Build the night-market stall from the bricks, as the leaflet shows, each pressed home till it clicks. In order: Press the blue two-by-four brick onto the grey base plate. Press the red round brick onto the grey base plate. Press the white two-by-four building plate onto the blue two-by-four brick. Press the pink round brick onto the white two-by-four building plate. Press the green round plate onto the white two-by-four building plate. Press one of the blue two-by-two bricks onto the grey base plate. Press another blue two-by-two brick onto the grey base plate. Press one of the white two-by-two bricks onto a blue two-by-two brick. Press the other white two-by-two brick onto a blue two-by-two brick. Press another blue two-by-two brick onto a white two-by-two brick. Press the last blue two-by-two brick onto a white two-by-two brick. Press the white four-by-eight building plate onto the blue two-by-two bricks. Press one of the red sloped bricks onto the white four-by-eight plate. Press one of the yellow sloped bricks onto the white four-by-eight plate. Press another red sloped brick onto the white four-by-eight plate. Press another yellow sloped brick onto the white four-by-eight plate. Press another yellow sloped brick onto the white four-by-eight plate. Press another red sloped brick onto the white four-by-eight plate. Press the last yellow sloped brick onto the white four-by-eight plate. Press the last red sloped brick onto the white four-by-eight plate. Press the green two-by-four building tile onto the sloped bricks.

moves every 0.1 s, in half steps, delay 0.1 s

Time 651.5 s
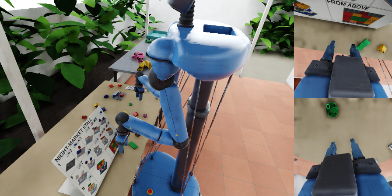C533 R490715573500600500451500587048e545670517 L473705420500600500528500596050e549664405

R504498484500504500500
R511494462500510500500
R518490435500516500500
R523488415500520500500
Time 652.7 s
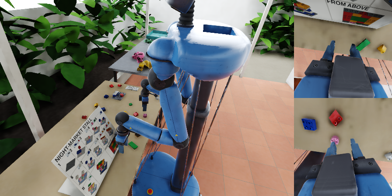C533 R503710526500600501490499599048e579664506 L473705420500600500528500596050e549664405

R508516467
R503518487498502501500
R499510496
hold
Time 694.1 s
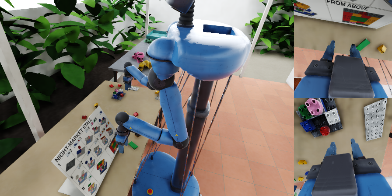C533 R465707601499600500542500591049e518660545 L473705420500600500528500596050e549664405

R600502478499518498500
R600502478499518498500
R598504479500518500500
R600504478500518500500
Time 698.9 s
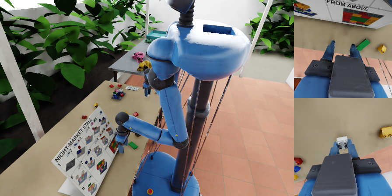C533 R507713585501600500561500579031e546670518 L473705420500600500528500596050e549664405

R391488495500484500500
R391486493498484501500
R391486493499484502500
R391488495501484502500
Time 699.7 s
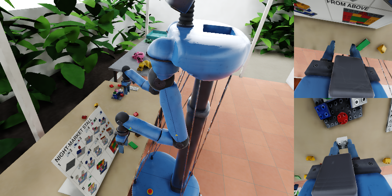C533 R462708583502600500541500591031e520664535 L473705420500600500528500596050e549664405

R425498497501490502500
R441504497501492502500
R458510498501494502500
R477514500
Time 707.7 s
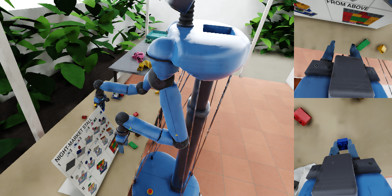C533 R417713524499600499546501589031e497655518 L473705420500600500528500596050e549664405

R532488591502494499500
R534488592500494500500
R532486593500494500500
R532488593502494499500
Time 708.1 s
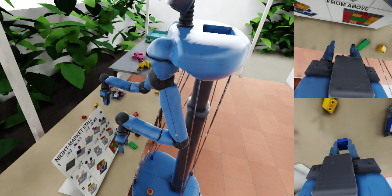C533 R424710545499600499542501591031e501657525 L473705420500600500528500596050e549664405

R530488591502494499500
R530486591500494500500
R532486593500494500500
R532488593502494499500
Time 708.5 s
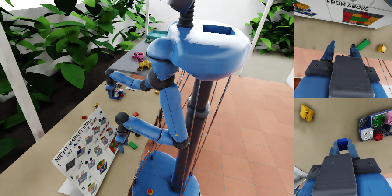C533 R431707566499600499538501593031e504657533 L473705420500600500528500596050e549664405

R532488593502496499500
R532486591500496500500
R530486589500494500500
R529488588502494499500
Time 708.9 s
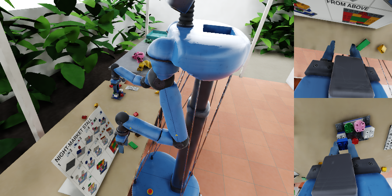C533 R438705586499600499534501594031e505655542 L473705420500600500528500596050e549664405

R526492576502496499500
R523498564502496499500
R517506549
R512510536500498500500
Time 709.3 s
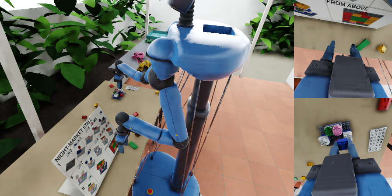C533 R443704603500600500531500595031e504651550 L473705420500600500528500596050e549664405

R507514519
R502512506
R500506500
hold
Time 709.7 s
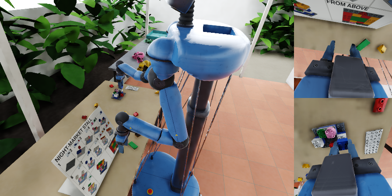C533 R444707606500600500530500595031e504649553 L473705420500600500528500596050e549664405

hold
R502506499
R502512499
R498512499
R493506498
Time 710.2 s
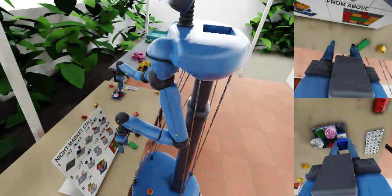C533 R445708606500600500530500595031e504650553 L473705420500600500528500596050e549664405

R495504497
R499508498
R499516498
R500520500
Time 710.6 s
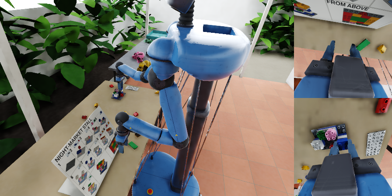C533 R444710606500600500530500595031e504649553 L473705420500600500528500596050e549664405

R500520500
hold
R500516500500500500500
hold
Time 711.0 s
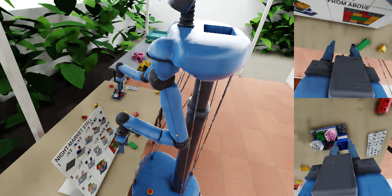C533 R444711606499600500530500595031e504649553 L473705420500600500528500596050e549664405

R500514500
R500508500
R500500500500500500512
hold
hold
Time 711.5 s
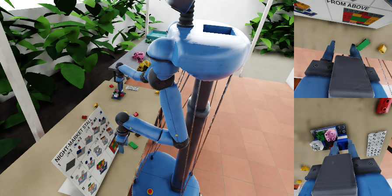C533 R444711606499600500530500595031e504650553 L473705420500600500528500596050e549664405

hold
R502494499
R500480500
R503468495
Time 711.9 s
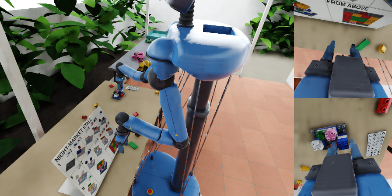C533 R444710606499600500530500595043e504650553 L473705420500600500528500596050e549664405

R513464470
R526468440500498500506
R533482421
R539496411499498498500
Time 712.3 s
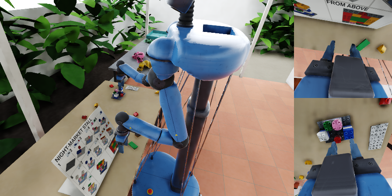C533 R448703597499600501529500596043e508654548 L473705421500600500528500596050e549664405

R540504407499498498500
R540508407
R540508407498498501500
R540508407498496501500
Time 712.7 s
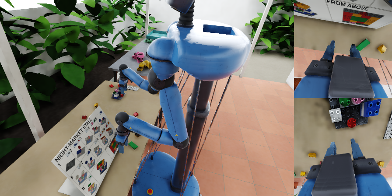C533 R456703577499600501528499596049e519663534 L473705420500600500528500596050e549664405

R540508407
R539508405
R540506407499498498500
R540506407
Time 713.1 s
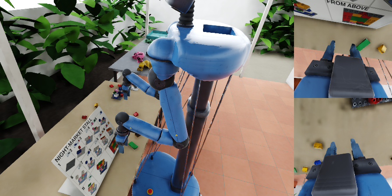C533 R465705556499600501526499596049e533668523 L473705420500600500528500596050e549664405

R538508407498498499500
R538508409498498501500
R540506409498498501500
R540506407
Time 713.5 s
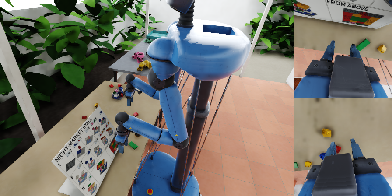C533 R474706536499600501525499597049e547670515 L473705420500600500528500596050e549664405

R540508407498498499500
R538508407498496501500
R536510410
R534512417
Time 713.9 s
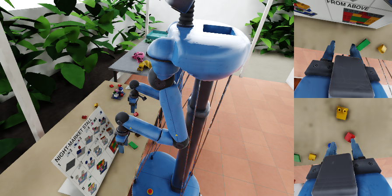C533 R483707515499600501523500597049e560669515 L473705420500600500528500596050e549664405

R528518433498498499500
R522522451
R511522472
R503518489
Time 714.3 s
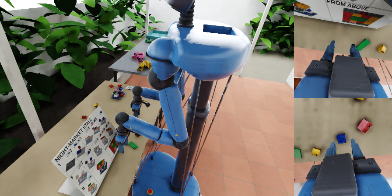C533 R489711502500600500522500598049e566668519 L473705420500600500528500596050e549664405

R501510496
R499502498500500500500
hold
R500500500
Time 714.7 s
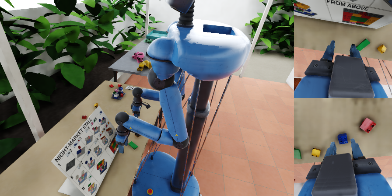C533 R489713501500600500522500598049e566668519 L473705420500600500528500596050e549664405

R500504500
R500518500500498500500
R498532501500496500500
R498534501
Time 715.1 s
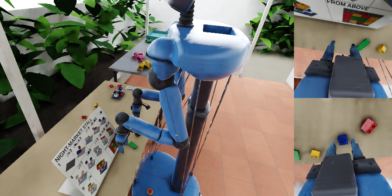C533 R489716501500600500521500598049e566668520 L473705420500600500528500596050e549664405

R500526500
R502516499
R500510500
hold
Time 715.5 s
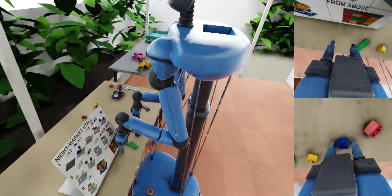C533 R489721501500600500520500598049e567668520 L473705420500600500528500596050e549664405

hold
R500500500500500500460
R500500500500500500460
R500500500500500500460
hold
R500500500500500500460
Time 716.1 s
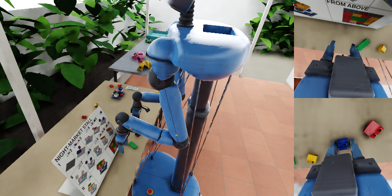C533 R489722501500600500520500598039e567668520 L473705420500600500528500596050e549664405

R500500500500500500469
hold
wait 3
R497484505
R490468517
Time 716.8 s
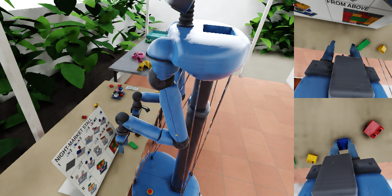C533 R489721502500600500520500598031e567668520 L473705420500600500528500596050e549664405

R472464542500502500500
R458470569500504500500
R447476584
R443482591502502499500
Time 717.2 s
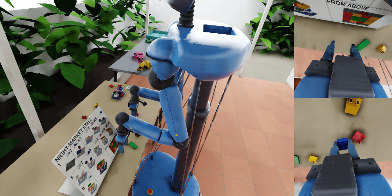C533 R482714513500600499522501598031e562669516 L473705420500600500528500596050e549664405

R441484592502504499500
R443484591502504499500
R444484593
R442484594502504499500
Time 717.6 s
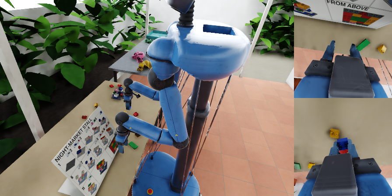C533 R469711533500600499524501597031e547670515 L473705420500600500528500596050e549664405

R441484592
R441484592502502501500
R441484592502504501500
R443482591
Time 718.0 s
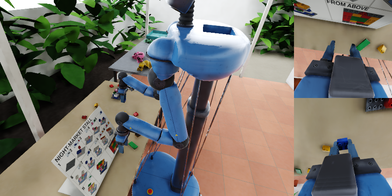C533 R456707553500600499526501596031e530668522 L473705420500600500528500596050e549664405

R445482589500502500500
R446486586500504500500
R452490577
R459494564502502501500
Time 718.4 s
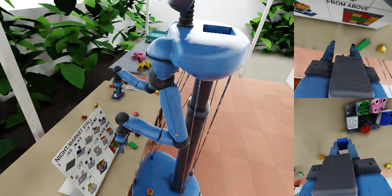C533 R445704570500600499529501596031e514661533 L473705420500600500528500596050e549664405

R469502549
R478510535
R486512518
R494512508
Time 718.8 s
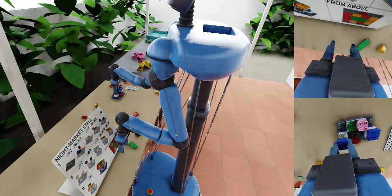C533 R437705582500600500529500596031e505656541 L473705420500600500528500596050e549664405

hold
hold
hold
hold
R500508500500502500500
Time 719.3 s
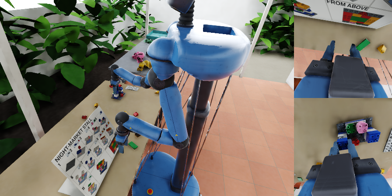C533 R437707583500600500529500596031e505655541 L473705420500600500528500596050e549664405

R500516500
R500516500
R500512500
R500516500
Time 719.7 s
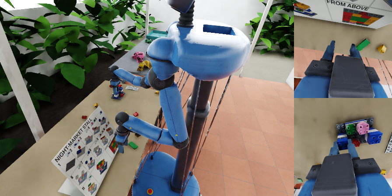C533 R437709583500600500530500595031e505655541 L473705420500600500528500596050e549664405

R500520500
R500520500
hold
hold
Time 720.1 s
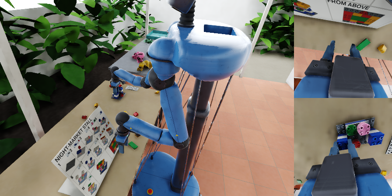C533 R437711583499600500530500595031e505655541 L473705420500600500528500596050e549664405

R500508500
R500502500500500500512
hold
R500500500
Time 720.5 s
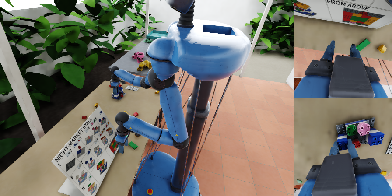C533 R437711583499600500530500595031e505655541 L473705420500600500528500596050e549664405

hold
R500496500
R500482500
R503466505
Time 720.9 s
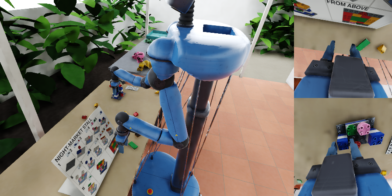C533 R437711583500600500530500595043e505655541 L473705420500600500528500596050e549664405

R522464529
R539472556499500498538
R552488573498498499500
R559502582
